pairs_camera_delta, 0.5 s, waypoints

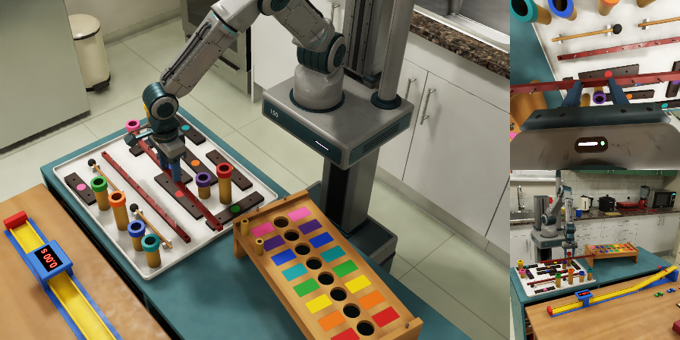R -218 2 1493, 0 72 69, -60 -55 58, 51. Base. Camera 1181, 0 -73 -68

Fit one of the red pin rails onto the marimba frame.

position x=+126 y=+38 z=-141 rotation rx=+0.0 ry=+2.9 rz=+3.3 grip=-10 | base forward=+0 left=+0 turn_left=+0.0
